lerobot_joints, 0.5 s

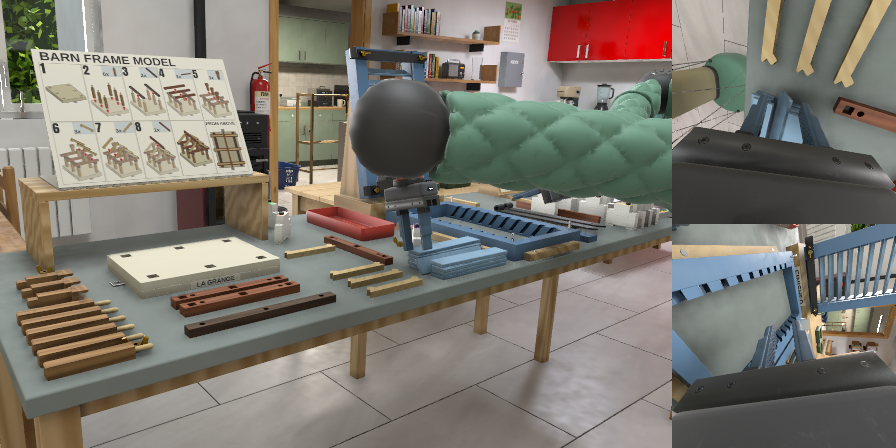R joints 105 25 -107 135 -150 98 23, 648 34 142, 91 1 -42, 42 1 91, 24. L joints 107 67 -110 116 105 -93 -42, 621 384 62, -26 0 -96, 96 1 -26, 44. Torso joints 535. Base. Camera -177 1186 364, 78 -58 -23, -59 -81 3
{"right_j1.pos": 104.6, "right_j2.pos": 24.8, "right_j3.pos": -107.4, "right_j4.pos": 135.0, "right_j5.pos": -149.6, "right_j6.pos": 97.6, "right_j7.pos": 23.0, "right_grip.pos": 22, "left_j1.pos": 107.1, "left_j2.pos": 66.9, "left_j3.pos": -109.9, "left_j4.pos": 116.3, "left_j5.pos": 105.1, "left_j6.pos": -93.3, "left_j7.pos": -41.6, "left_grip.pos": 40, "t1.pos": 534.7, "forward.pos": 0.0, "left.pos": 0.0, "turn_left.pos": 0.0}

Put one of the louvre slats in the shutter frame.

{"right_j1.pos": 104.5, "right_j2.pos": 24.8, "right_j3.pos": -107.4, "right_j4.pos": 135.0, "right_j5.pos": -149.6, "right_j6.pos": 97.6, "right_j7.pos": 23.0, "right_grip.pos": 22, "left_j1.pos": 105.0, "left_j2.pos": 67.8, "left_j3.pos": -110.4, "left_j4.pos": 117.6, "left_j5.pos": 103.1, "left_j6.pos": -91.5, "left_j7.pos": -41.3, "left_grip.pos": 40, "t1.pos": 534.8, "forward.pos": -0.1, "left.pos": 0.0, "turn_left.pos": 0.0}
